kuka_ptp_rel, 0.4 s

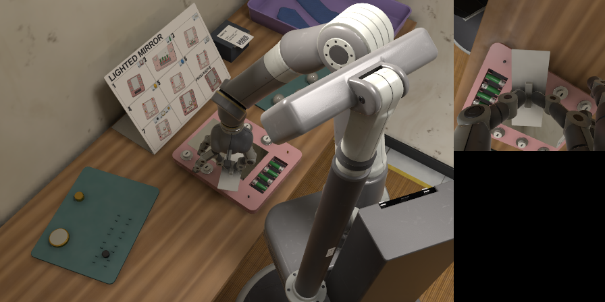R joints -7 12 25 136 -19 38 -33, 373 182 127, 0 1 -100, 48 88 1, 6, tips 0 -17 175, 30 96 176, 0 12 178, -30 95 176. Torso joints 734. Base. Camera -357 430 1270, 55 -18 -81, -31 -95 0

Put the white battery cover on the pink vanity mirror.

PTP_REL {A1 8.08, A2 -4.70, A3 -6.75, A4 6.01, A5 5.55, A6 -2.54, A7 3.53}
GRIP(0.0)
